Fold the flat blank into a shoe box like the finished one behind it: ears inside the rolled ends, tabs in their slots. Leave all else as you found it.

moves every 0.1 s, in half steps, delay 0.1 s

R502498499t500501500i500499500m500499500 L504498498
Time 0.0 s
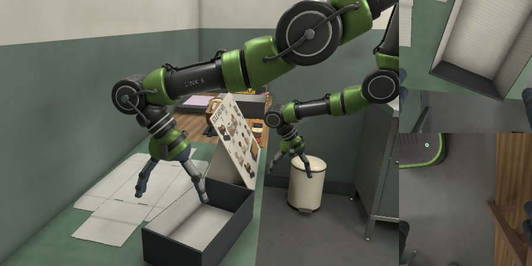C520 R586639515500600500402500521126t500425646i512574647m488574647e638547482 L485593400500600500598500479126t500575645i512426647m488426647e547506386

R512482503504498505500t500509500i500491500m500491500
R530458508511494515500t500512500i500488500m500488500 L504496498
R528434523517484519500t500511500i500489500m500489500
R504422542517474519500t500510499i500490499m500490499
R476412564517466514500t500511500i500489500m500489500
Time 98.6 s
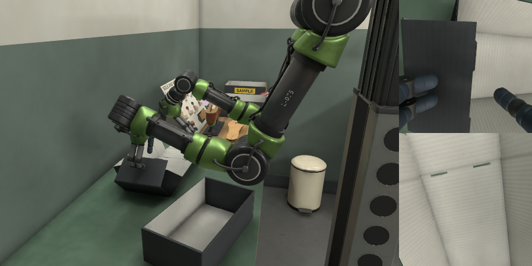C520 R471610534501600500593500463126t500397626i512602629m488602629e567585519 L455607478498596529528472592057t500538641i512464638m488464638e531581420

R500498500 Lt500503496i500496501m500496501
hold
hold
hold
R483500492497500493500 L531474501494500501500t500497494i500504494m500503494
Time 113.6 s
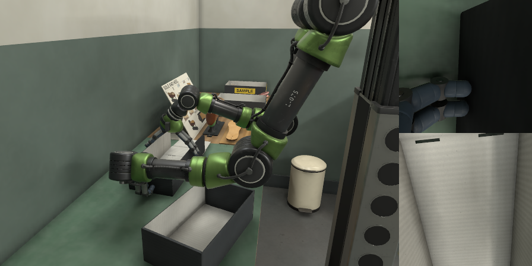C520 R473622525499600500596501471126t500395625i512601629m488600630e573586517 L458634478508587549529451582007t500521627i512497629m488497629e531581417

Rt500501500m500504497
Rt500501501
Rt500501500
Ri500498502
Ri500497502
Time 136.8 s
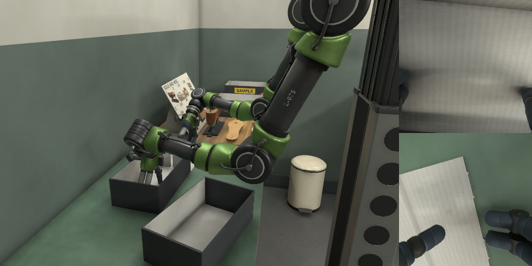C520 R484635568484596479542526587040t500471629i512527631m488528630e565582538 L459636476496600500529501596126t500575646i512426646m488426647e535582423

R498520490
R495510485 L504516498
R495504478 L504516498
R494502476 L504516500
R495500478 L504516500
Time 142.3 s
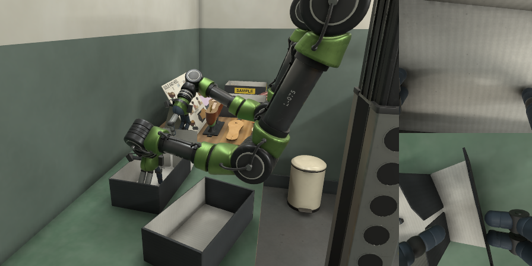C520 R475608540483598487542519589040t500471629i512527631m488528631e566584528 L459636476495600500529501596126t500575645i512426647m488426646e535582423

R464460378507502501500m500499499
R465480375510502502500
R466494381508502503500
R477502416505500502500
Li500499501
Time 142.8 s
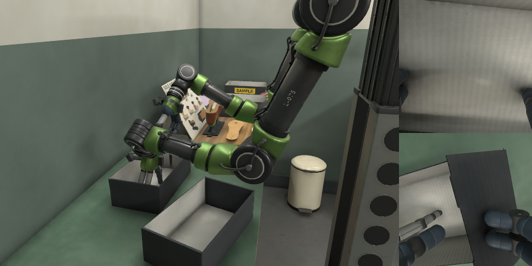C520 R468603515482598494543514589040t500471629i512527631m488528630e564584521 L459636476496600500529501596126t500575645i512427646m488426646e535582423

R497502488
hold
R500500500 Li500501500
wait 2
Rm500500501 Lm500498500
R501500502
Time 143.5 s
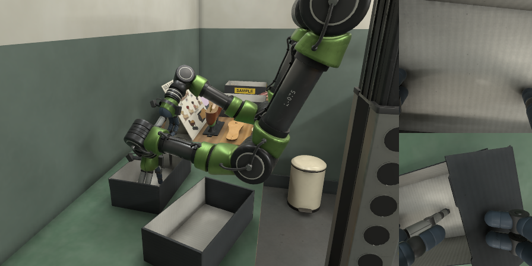C520 R467604513482598493543514589040t500471629i512527631m488528630e564584520 L459636476495600500529501596126t500575645i512426646m488426647e535582423

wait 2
Lm500498499
hold
Lt500496502
R510496522m500501500
R526486563498502501500
R542480602496504502500 Lm500498499
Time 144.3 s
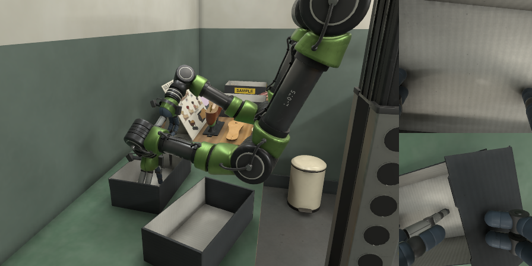C520 R468603516482598493543514589040t500471629i512527631m488528631e565584521 L459636476496600500529501596126t500575645i512426646m488426647e535582423

R550482625496506502500
R550488629495506502500
R547498633494508505500
R544506632491510509500
R543516634490512511500
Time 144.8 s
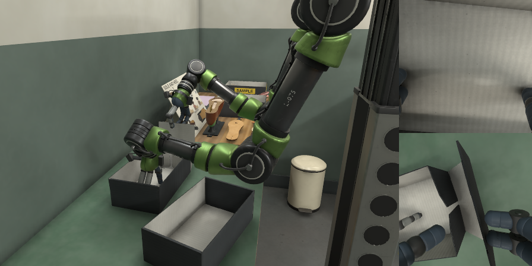C520 R478600542478597490546519586040t500471629i512527631m488528631e569585528 L459636476496600500529501596126t500575646i512426646m488426647e535582423

R542524628490512511500
R538534619492512510500
R533552606493510510500 Lm500499499
R528574597495508509500
R523594580497506508500
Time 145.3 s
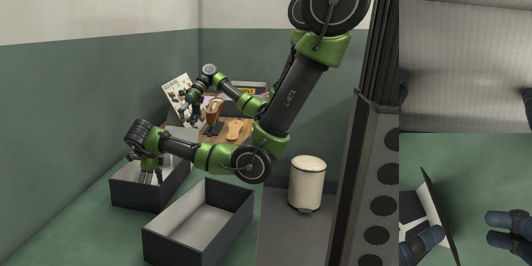C520 R486608568469594484551530581040t500471629i512527631m488528631e572585534 L459636476496600500529501596126t500575646i512426646m488426646e535582423

R517604558499504507500
R507608521
R496608482 Lm500499500
R487582451 Li500500501
R483534438502498499500
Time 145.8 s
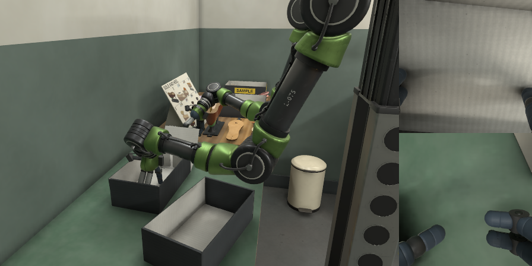C520 R488630575465592484552533579040t500471629i512527631m488528631e574585533 L459636476496600501529501596126t500575646i512426646m488425646e535582423

R478480433503496501500 Lt500497501
R477436434503494501500
R476420427502492499500 Li500501500m500500501
R473418422501488497500
R472430414500488496500
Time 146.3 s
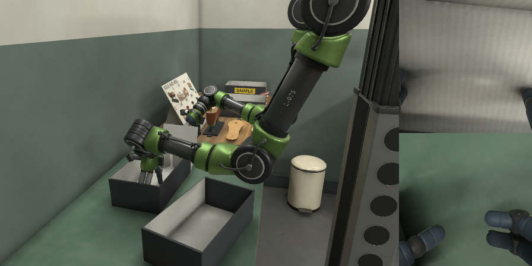C520 R483623561466593484549532581040t500471629i512527631m488528631e576586528 L459636476495600500529501596126t500575645i512426647m488425647e535582423

R470442408500488496500
R470456404500490496500
R470468399500490496500 Lm500500499
R471480397499488494500
R469490393501484493500 Lm500500499
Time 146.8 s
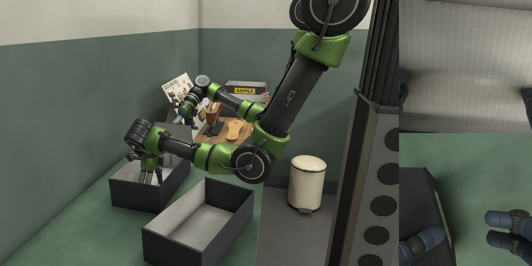C520 R477613541471594482543529585040t500471629i512527631m488528631e573586525 L459636476495600500529501596126t500575645i512426647m488426647e535582423

R471498401505480491500
R472510418509478491500
R476520438510476493500 Lt500496502
R483530457506478495500
R489538472499482494500
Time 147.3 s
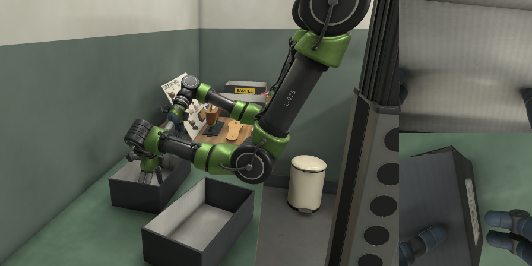C520 R471614523480597484531522592039t500472629i512527631m488528631e567585523 L459636476495600500529501596126t500576645i512426647m488426646e535582423

R494544483493490490500
R496548491487494491500t500499501 Lm500500501
R498548496481498497500
R502550504481498502500 Lm500501501
R504550509482498504500
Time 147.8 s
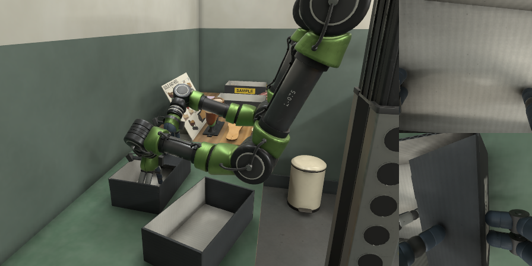C520 R470623519485596475526528592040t500471630i512527631m488528631e565584524 L459636476495600500529501596126t500575645i512426647m488426647e535582423

R505548515490500502500
R506544519502500499500
R506534519508500499500t500501500 Lt500495502
R506520513508500499500 Li500501500
hold
